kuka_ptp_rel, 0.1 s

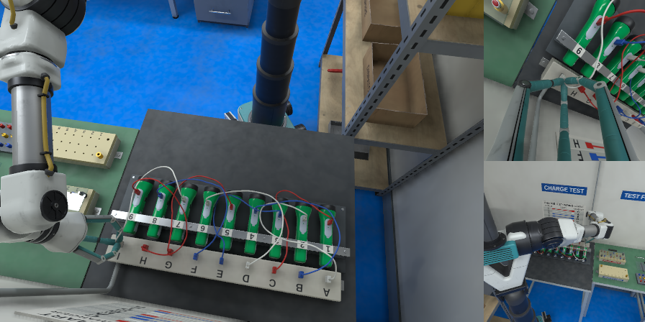R joints 30 69 -39 63 89 -75 -79, 449 -675 891, 7 20 -98, 46 86 21, 1, tips 0 -7 198, 6 4 200, -6 3 199. Torso joints 519. Base. Camera 668 -429 1594, -39 17 -91, 40 92 0

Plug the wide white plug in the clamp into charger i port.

PTP_REL {A1 -0.02, A2 -0.24, A3 -0.06, A4 -0.32, A5 -0.16, A6 0.12, A7 -0.14}
GRIP(0.8)
